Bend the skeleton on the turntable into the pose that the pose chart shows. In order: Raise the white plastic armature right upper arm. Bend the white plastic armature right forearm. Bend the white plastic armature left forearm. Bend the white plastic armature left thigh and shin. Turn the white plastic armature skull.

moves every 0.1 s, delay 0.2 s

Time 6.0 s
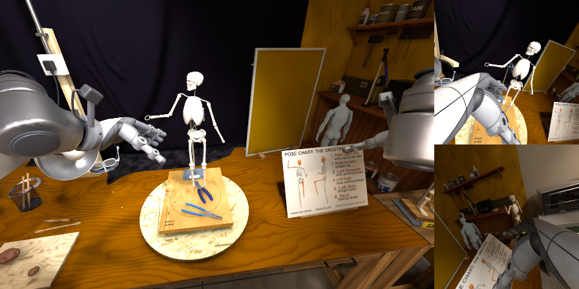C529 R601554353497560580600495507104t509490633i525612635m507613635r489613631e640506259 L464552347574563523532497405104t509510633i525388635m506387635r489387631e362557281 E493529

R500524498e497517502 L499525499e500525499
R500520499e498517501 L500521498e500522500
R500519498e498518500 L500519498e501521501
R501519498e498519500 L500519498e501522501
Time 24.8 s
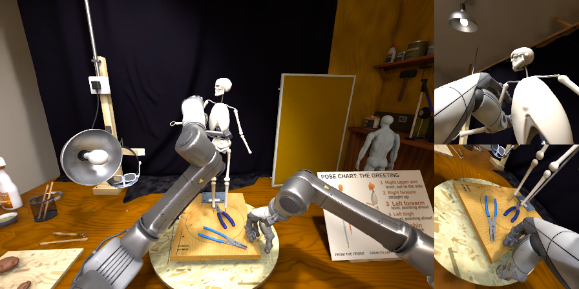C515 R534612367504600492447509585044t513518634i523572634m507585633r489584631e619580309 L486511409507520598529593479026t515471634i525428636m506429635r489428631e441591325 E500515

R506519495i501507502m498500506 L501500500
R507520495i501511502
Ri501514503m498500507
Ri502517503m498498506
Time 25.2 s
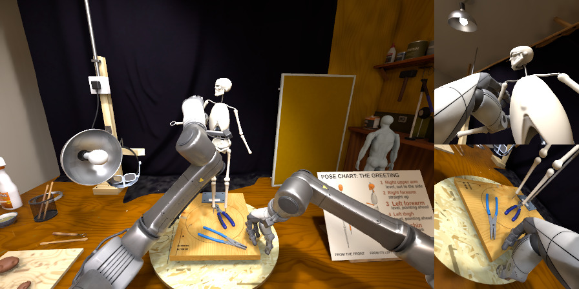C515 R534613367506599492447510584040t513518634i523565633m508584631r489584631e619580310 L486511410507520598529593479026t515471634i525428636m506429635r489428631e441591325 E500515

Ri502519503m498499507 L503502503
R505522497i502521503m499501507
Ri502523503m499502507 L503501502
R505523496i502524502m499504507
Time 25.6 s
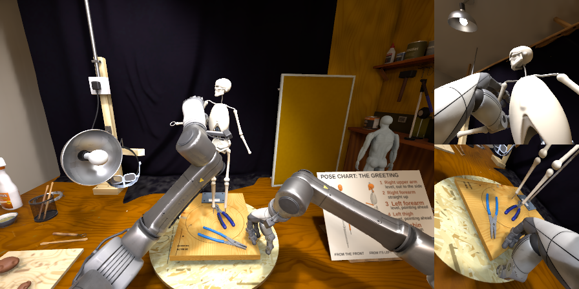C515 R534613367506600492447510584041t513518634i524570633m506582632r489584631e619580310 L486511411507520598529593479026t515471634i525428636m506429635r489428631e441591326 E500515

Ri502525502m499505507
Ri502524501
Ri502522501m500505506 L500501502t501496500i500506500m500506500r500506500
Ri501521501m500506505
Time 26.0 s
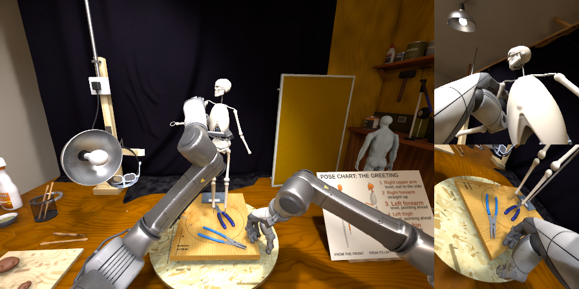C515 R534612367505600492447509584045t513518634i525579634m506581634r489584631e619580310 L487511411507520598529593479026t515471634i525428636m506429635r489428631e442591326 E500515

R504524498
Ri501519501m500507505 Lr500502500
Rm500507505
Rm500507505
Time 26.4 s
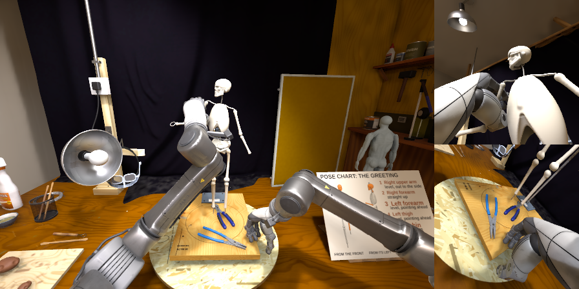C515 R534612367505600492447509584048t513518634i525584635m506582635r489584631e619580310 L486511411507520598529593479017t516467634i525434636m506434635r489433631e441591326 E500515

Rm500508505
hold
Ri500518501
Rm500509504
Rm501509504
Ri500517500
Rm501509503
hold
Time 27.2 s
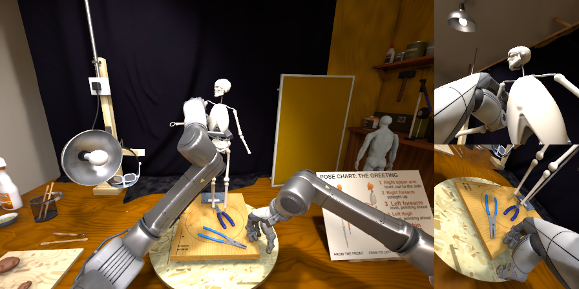C515 R535612367504600493447509585049t513518634i525584636m506582636r489584631e619580310 L486511411507520598529593479016t516467634i525434636m506435635r489434631e441591326 E500515

Rm501510503
L498501502
L498502503
L498502503
Rm502510503
hold
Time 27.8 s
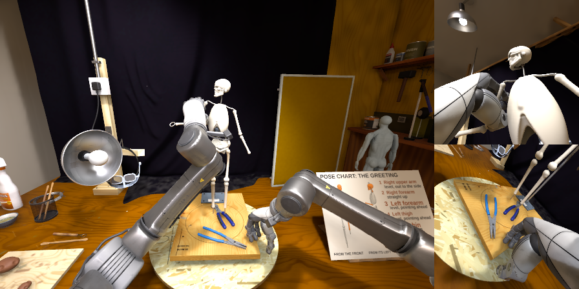C515 R535612367504600492448509585049t513518634i525585635m506583636r489584631e619580310 L486511411507520598529593479016t516467634i525434636m506435635r489434631e441591326 E500515

Ri500516501m502511503
Ri499515501 L499501502500500501500
L499501502500500504500
L498501502500500507500e488495502
L498501502500500510500
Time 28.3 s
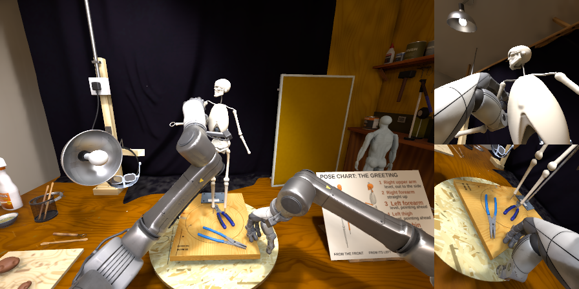C515 R535612367504600492448508585050t513518634i525585636m506584636r489584631e619580310 L486511412507520598528594479016t516467634i525434636m506435635r489434631e441591326 E500515

L498501502500500512500
Ri500514501 L498501503499500513500
L498501503499500512500
Rm501509503 L499501502500500509500i500501500
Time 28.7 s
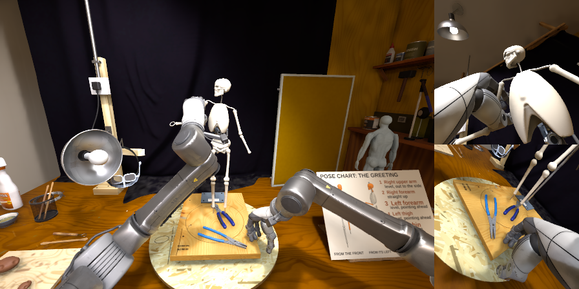C515 R535612367504600493448508585050t513518634i524584636m507585635r489584631e619580310 L485511412503521598513597479016t516467634i525434636m506435635r489434631e435589327 E500515

Ri501514500 L499502502500500507500i500501499
L500502502500499506500i500502499
Rm501508503 L500502502500499505500t500500501
Ri502514501 L500501502500499505500t500501501i501502500
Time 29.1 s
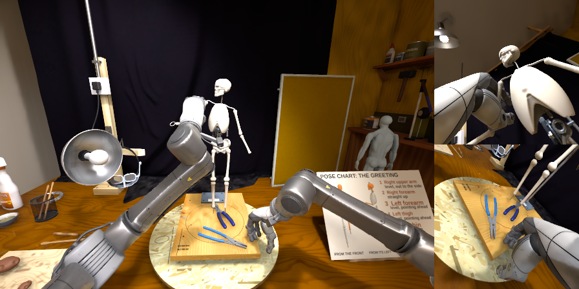C515 R535612367504600493448508585050t513518634i524584635m507585635r489584631e620580310 L484511412500521598500598479016t516467634i525434635m506435635r489434631e430587327 E500515

L500501502500498506500
Rm500508503 L500502502500498507500t500498500i502502500
L500502502500499507500t501496499i503502500
L499502502500499508500
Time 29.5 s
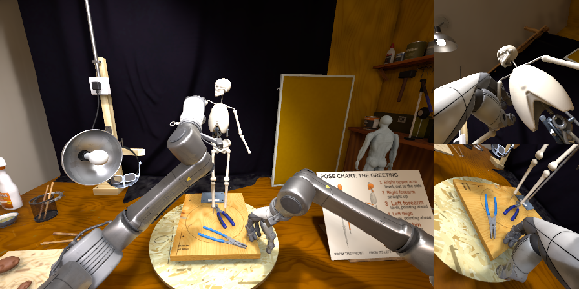C515 R535612367504600493448508585050t513518634i524584635m507585635r489584631e619580310 L484511412497521598496598479019t515469635i524434635m506435635r489434631e429585327 E500515

L498502503500498510500
Rm499507503 L497503503500497511500t500498499i500502499
Ri502513501 L496503503500497512500t501497499i500503499e484491500
L495503504500498514500i500504499
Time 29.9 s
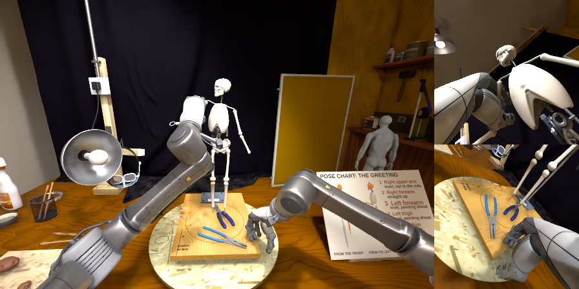C515 R535612367504600493448508585050t513518634i524584635m507585635r489584631e619580310 L483511412495521598495598479018t515468634i525433636m506435635r489434631e429585327 E500515

Ri503512501 L494503504500498514500i502505499
Rm499505503 L493504505499497515500i503507499
R501525497 L492504505499497516500t500500501i503508499
Rm499503503 L490505506499498517500
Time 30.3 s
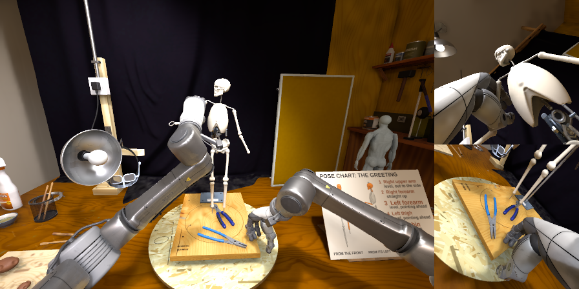C515 R534612368504600493448508585051t513518634i524585635m507586635r489584631e619580310 L483511412491520598492597479016t516466634i523433635m506435635r489434631e427584327 E500515

Ri502508501 L490505506499498517500
Ri502505501m500501503
Ri501501501m500500503
Ri501499501m500499503
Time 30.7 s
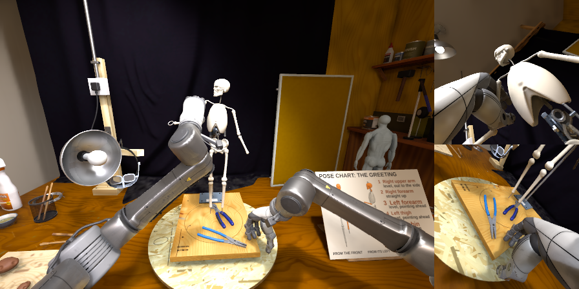C515 R534612368503600494448507585056t513518634i526592636m506588636r489584631e618580310 L482511412488520597491597479018t516468635i523432636m506435635r489434631e426584328 E500515

Ri500497501
Ri500496501m501499503
Ri500494501m501499502
Ri499493500m501499502
Ri499492500m501499502 L489506507499500518500
Ri499491500 L487506508499499519500
Ri498490500m501499502 L486506508498498520500
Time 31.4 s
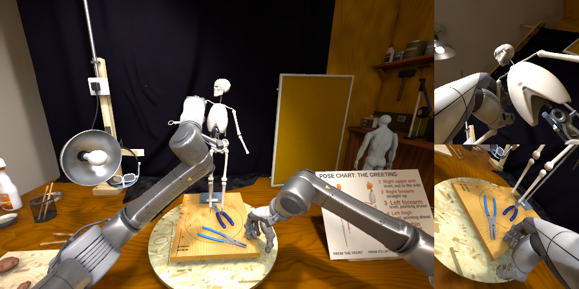C515 R534612368503600494448507585053t513518634i526591636m506585636r489584631e618580310 L482511411488520597491597479018t516467635i523432636m506435635r489434631e427584328 E500515

Ri498488500 L485507508498498522500t500500499i503505498
Ri498487500 L484507509499498523500i503508498
Ri497486500 L483507509499499523500t500501499i502512497
R501524495i497485499 L484507509498499522500t499505500i502515497
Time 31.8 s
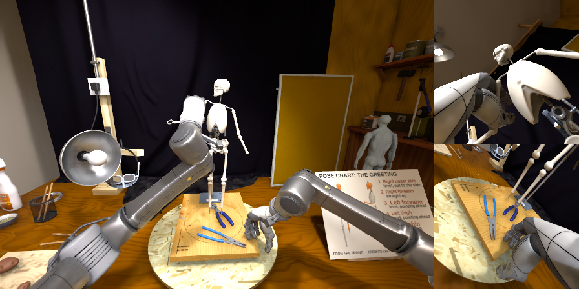C515 R533612368503600494448507585053t513518634i526590636m506585636r489584631e618580310 L481511412485521597489597478016t516465634i523430636m506435635r489434631e426583328 E500515

Ri497483499m501498501 Lt498510501
Ri497482499m502498501 L485508508499501520500t498514502
Ri497481499 L485508508
Ri497480498
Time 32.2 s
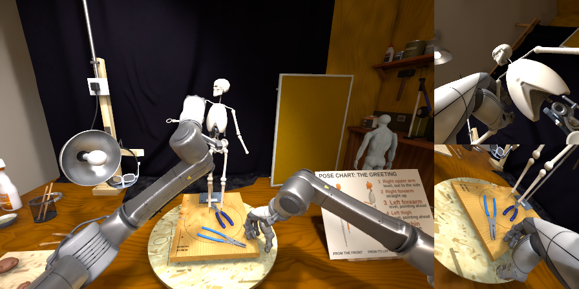C515 R533612368503600494448507585052t513518634i526590636m506584636r489584631e617580310 L480510412482521596486596477015t516465633i522432635m506435635r489434631e425582328 E500515

Ri498478498
Ri498477498 L485508508499502521500
R502524495i498476497m500501501 L484507508499502523500
Ri498475497m500502501 L484507508499502525500
Ri498474497 L484506508499502526500
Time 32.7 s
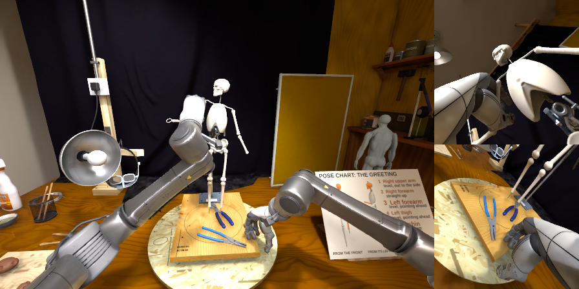C515 R533612368502600494448507585051t513518634i525590636m507582636r489584631e617580310 L480510412482521596485596476017t516467634i522433635m506435635r489434631e425581328 E500515

Ri499479497m500502502 L484506507499503526500
Ri500493499 L484506507499503526500
Ri500502501 L484505507499503526500
R502521495i501514503 L485505507499503526500
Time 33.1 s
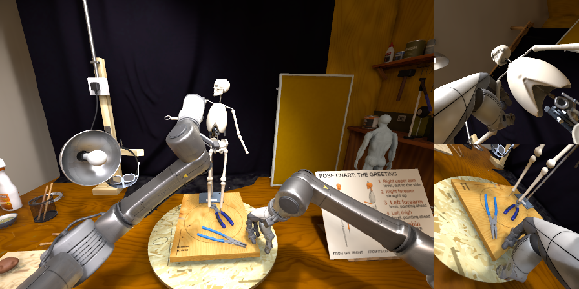C515 R533612368504600493448508585040t513518634i523565633m507584632r489584631e617580311 L480509412481520596478594476017t516468634i522434635m506435635r489434631e422580328 E500515

R502522495i501519503m499499506 L485505507
Ri502522503m499498507 L486506507500502523500
R502523496i502524502m499498507 Le466483494
Ri502523502m499497507
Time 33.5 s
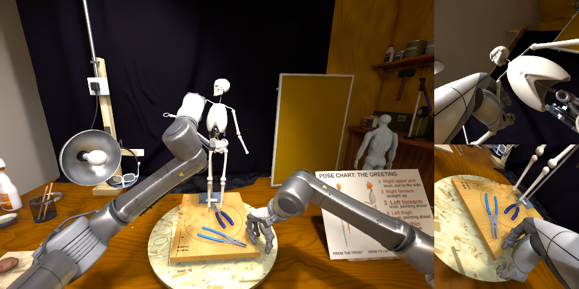C515 R533612368505600493448509585041t513518634i523567633m507586632r489584631e617580311 L479509411480520596472593475018t516468634i522434635m506435635r489434631e420578327 E500515

Ri502521502m500497507
Ri502519501
Ri501516501m500496506
Ri501514501m500496505 L486506507499503522500
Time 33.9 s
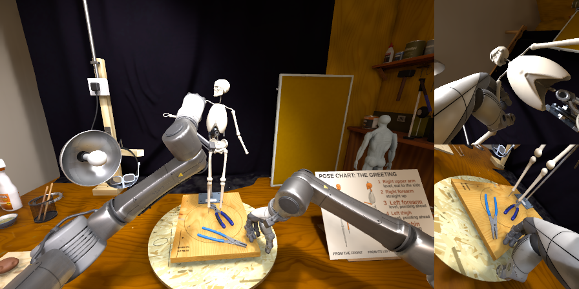C515 R533612368505600493447508585049t513518634i525581634m506586634r489584631e617580311 L479509412479519596471592475018t515468634i522434635m506435635r489434631e419577328 E500515

R501525496i501510501m500496505 L486506507499503524500
L485505507500503525500
R500524496i500508501 L485505508499502526500
Ri500506501m500496504 L484504508499502528500
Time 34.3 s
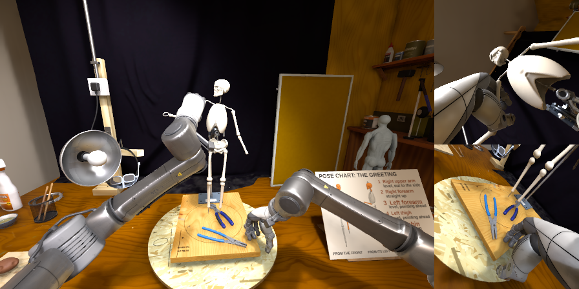C515 R533612368504600494447507585052t513518634i525588635m506585636r489584631e617580311 L479509412479519596468591475018t515468634i522434635m506435635r489434631e418576328 E500515

Ri500505500m500496503 L484504507499503529500
Ri500504500m500496503 L484504507499502529500
Ri500503500 L484504507499502529500
Ri500502500 L484504508499502529500
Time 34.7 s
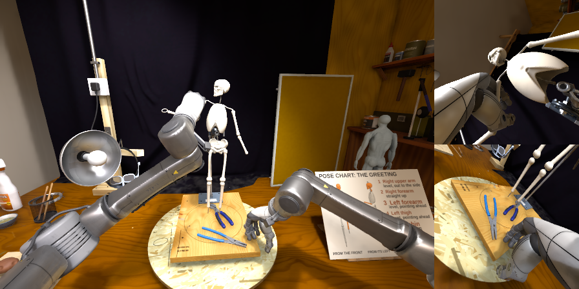C515 R533611368504600494447508585052t513518634i525589636m506585636r489584631e617579311 L478508412477517596460588475018t515468634i522434635m506435635r489434631e414574327 E500515

Rm500496502 L484504508499502529500
Ri499501500 L484504507499502529500
Ri499500500 L484504508498502529500
Ri499499501 L484504508498502530500
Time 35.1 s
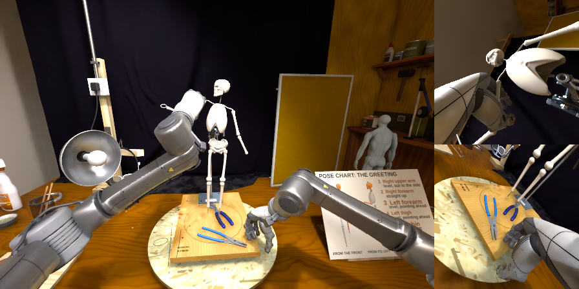C515 R533612368504600494448508585052t513518634i525588636m506584636r489584631e617579311 L477506412475515596451583474018t515469634i522434635m506435635r489434631e411570327 E500515

Ri499498501m501496502 L484504507499502530500
Ri499497501 L484504507499502530500
Ri499496501 L484504508499502529500
Ri499495501 L484505508499502529500
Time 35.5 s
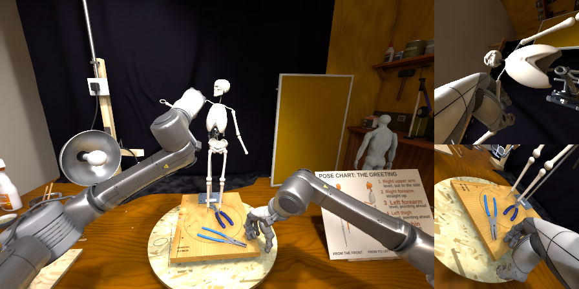C515 R533612368504600494448508585052t513518634i525588635m506584636r489584631e617580311 L476505411474514596443577473018t515468634i522433635m506435635r489434631e408566326 E500515

Ri499494501 L484505508499502528500
Ri499493500 L485505508499502526500
Ri500492500 L485506508499502525500
Ri500491500
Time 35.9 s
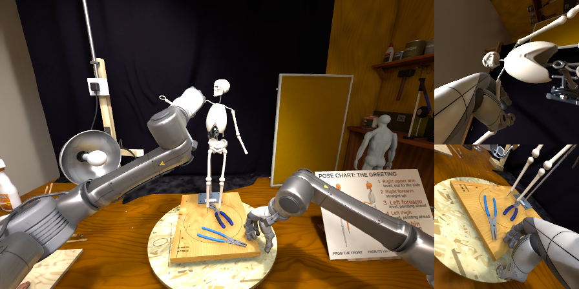C515 R533612368503600493448507585051t513518634i525589636m506583636r489584631e617580311 L476504412473512596436572473019t515468634i522432635m506435635r489434631e405563325 E500515

Ri500490500m501498501
hold
Ri499489500m500499501
Ri499488500m500500501 L485506507499501524500
Ri499487499 L485506507499501525500
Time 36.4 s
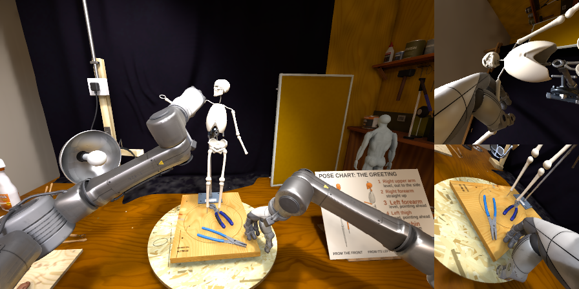C515 R533612368503600493448507585050t513518634i525588636m507582636r489584631e617580310 L476504411473512596435571473019t515468634i522432635m506435635r489434631e405562325 E500515

R501524495 L484505508499502527500e471468487
Ri499486499m500501501 L484505508499502528500
Ri499485499 L484504507499501529500
Rm500502501 L484503507498501531500
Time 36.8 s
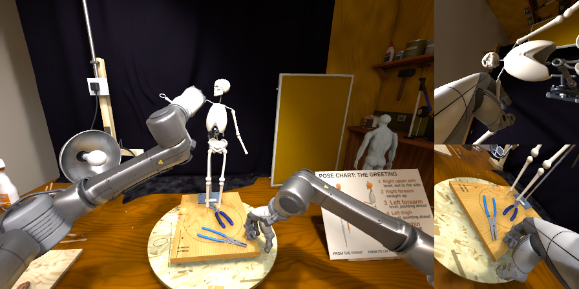C515 R533612368503600493448507585050t513518634i525588635m507582635r489584631e617580310 L476504411473511596433570473019t515469634i522432635m506435635r489434631e404560324 E500515

Ri499483499 L484503508498501532500
L484503507498501531500
Ri499482499m500503501 L484503507499501531500
Ri499481499 L484503507499501532500
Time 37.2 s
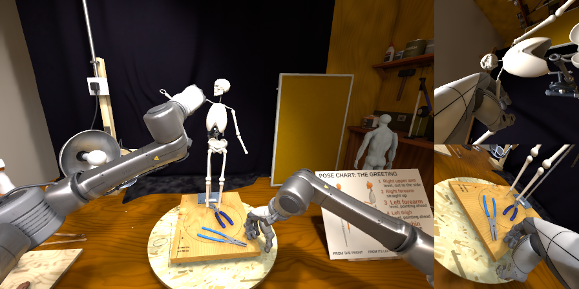C515 R533612368503600493448507585050t513518634i525588635m506582635r489584631e617580310 L475502411472509595427563472019t515469634i522431635m506435635r489434631e401556323 E500515

Ri499480499 L484503507498501532500
L484503507498501532500
Ri499478499m501503502 L484503507498501532500
L484503508498501532500
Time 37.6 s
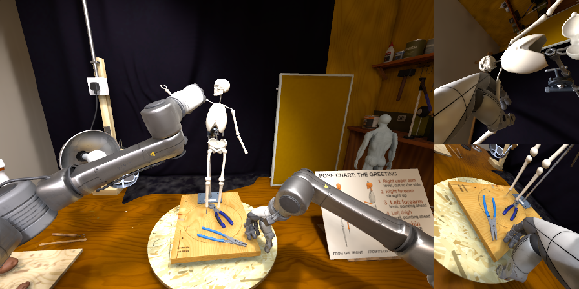C515 R533612368503600493448507585051t513518634i525588635m506583635r489584631e617580310 L475501411471506595421554472019t515468634i521431635m506435635r489434631e399551322 E500515

Ri499477498 L485503507498501531500
Ri499476497m501503501 L484503507498500530500
Ri499475497 L485503507498500529500
Rm501503501 L485504507498501527500
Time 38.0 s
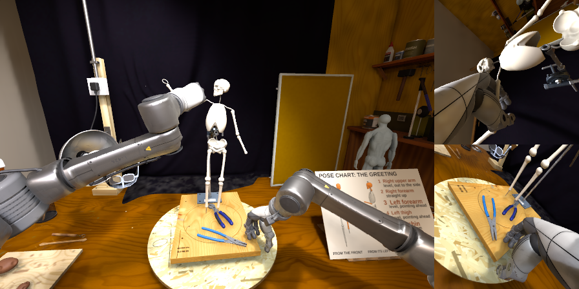C515 R533611368502600493448507585051t513518634i525588636m506583636r489584631e617580310 L475499411470503595414543472019t516468634i521431635m506435635r489434631e397546320 E500515

Rm501503501 L485505508498501525500
Ri499494499 Lt500499500
Ri500503500m500500505 L487505507498500524500t500497501
R502521495i500508501m500498505 Lt500497501
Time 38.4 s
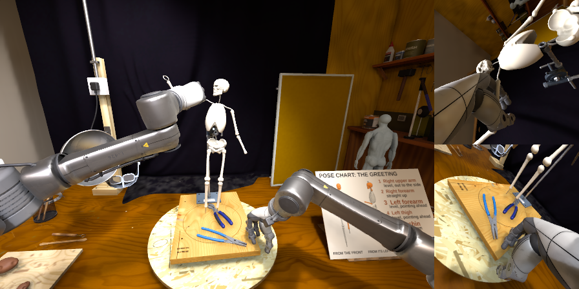C515 R533612368504600493448508585041t513518634i524565633m507587632r489584631e617580310 L474498411470501595412537472019t515468634i521431635m506435635r489434631e396543319 E500515

R502522494i500511502m500498506 L488505506498501524500
Ri500514503m500497507
Ri501516503m500496507 L489505507t500499499
R502523495i501518503m500495508 L489505507498501524500
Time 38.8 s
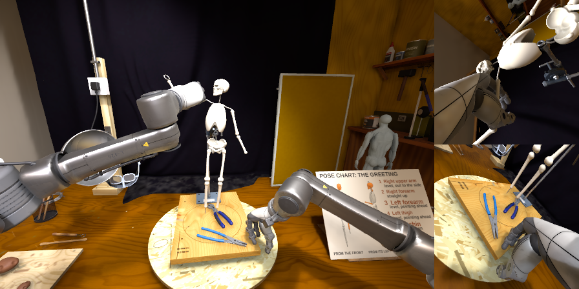C515 R533612368505600493448509585042t513518634i524566633m507587632r489584631e617580310 L474498411469500595411536471019t516467635i521428636m506434635r489434631e396542319 E500515

Ri501519502
Ri501518501m500494506 L489505507
Ri501515501m500493506
Ri501513501m500492505
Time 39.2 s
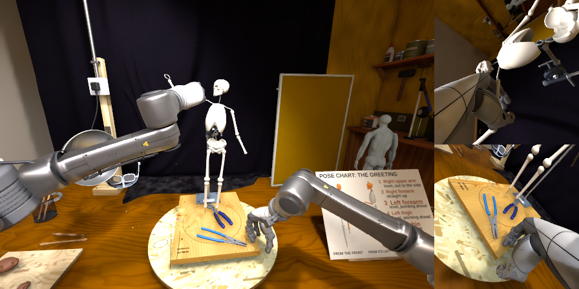C515 R534612368505600494448508585048t513518634i524578635m507588635r489584631e617579310 L474497412469499595411534471018t516465634i521428636m506434635r489434631e396542319 E500515

R501525496i501510501m500492505 L489505507497501522500
Rm500492504
Ri501507500m500492504
Ri501506500
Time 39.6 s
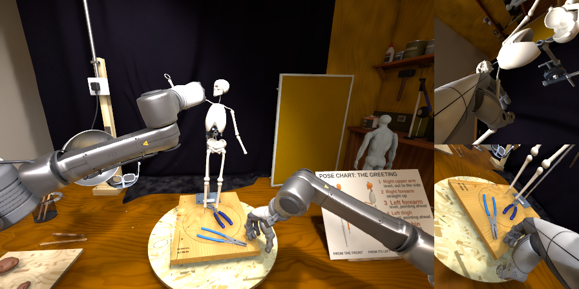C515 R533612368505600494447507585052t513518634i525587636m507586636r489584631e618579310 L474497412469499595410533471018t516465634i521428636m506434635r489434631e396541319 E500515

R501524495i501505500m499491503 L488506506499501520500
L488507504500501517500
Ri501502500 L488507503501501515500
L487508502502502514500t499504501
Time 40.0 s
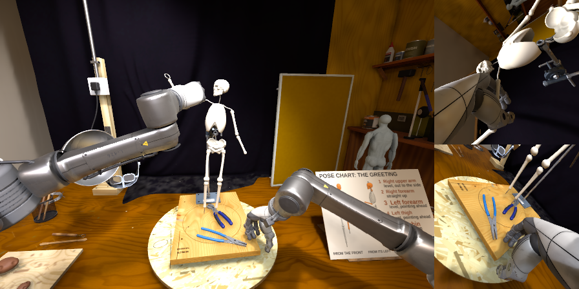C515 R533611368505600494447507585052t513518634i525588635m507585636r489584631e617579310 L474497411469499595411535471017t516465634i522429636m506434635r489434631e396541319 E500515

Ri501501500 L487509501503502512500t499506501
Ri500500501 L488509500503502510500t498510501
Ri500499501m500492502 L492509500503503508500t498510501e489501494
L498513502504502505500t500503500e491507496
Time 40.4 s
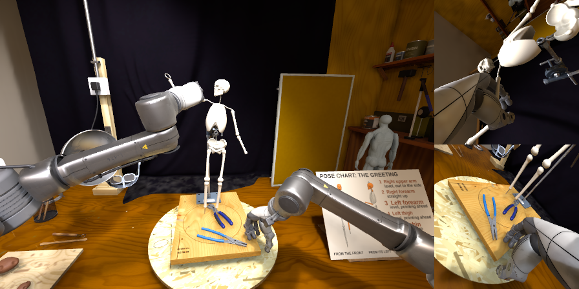C515 R533612368505600494448508585050t513518634i525587635m506583636r489584631e618579311 L472497410468497595412538471017t515468635i524435635m506435635r489434631e397544319 E500515

Ri500501501m500498502 L500514502504502502500t501496500e493514498
Ri499500501m500499502 L500515501504502501500t501494499
Ri499499501m500500502 L500514502
Rm500501502 Lt501497500
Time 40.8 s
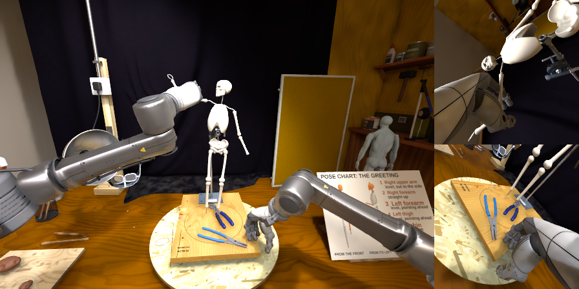C515 R534612368504600493447508585048t513518634i526586635m506579636r489584631e619580311 L472497410469495595413542474019t515471635i524437635m506435635r489434631e396546319 E500515

Ri499498500m500502501 L501501502500500500500
Rm500503501 Lt500499500
Ri498497501 Li500505498
Ri498496501m500505502
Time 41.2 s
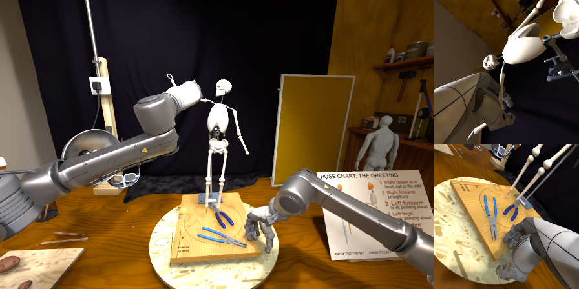C515 R534612368504600493447508585048t513518634i526586635m506579636r489584631e619580310 L472496410468497595415546473013t516467635i525442633m506435635r489434631e397547320 E500515

Ri498495502m500505502
Rm500506502 L501504501
Ri498494501 L502510501502501504500
Ri498493501m500507501 L503516500503502506500
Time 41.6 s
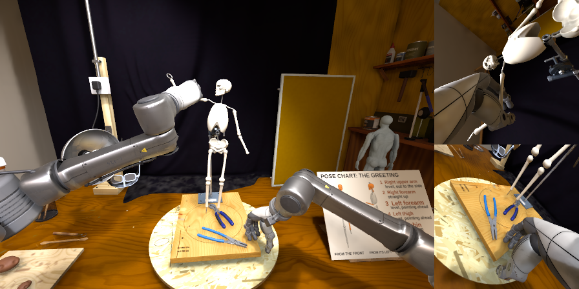C515 R534612367503600492447508585049t513518634i526587635m506580635r489584631e619580310 L472496409468495595414544474012t516467634i525443632m506435635r489434631e397547319 E500515

Ri498492501 L503517500503502504500
Ri498491501m501506501 L503517500503502500500
Ri499489500m501506501 L503516501503501500500
Rm501505501 L503515502502501503500
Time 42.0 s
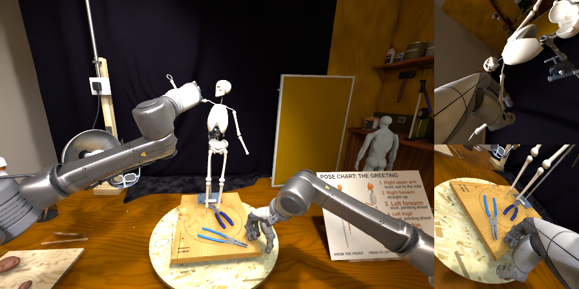C515 R534612368503600493448508585051t513518634i524588636m506583636r489584631e620580310 L472497409469492595414545476014t516467634i524439633m506435635r489434631e396549320 E500515

Ri499488500
Ri499488500
Ri499487500
Ri499486500 L503515501
L502515500
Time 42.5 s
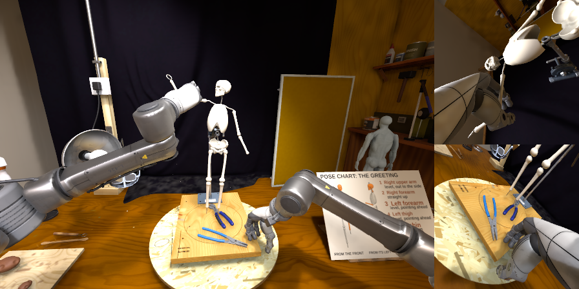C515 R534612368503600493448508585051t513518634i525587636m506583635r489584631e619580310 L472497408469492595415548476014t516467634i524438634m506435635r489434631e397552320 E500515

Ri499485500 L502516499
L501516499
Ri499484499 L500517499
L500517499
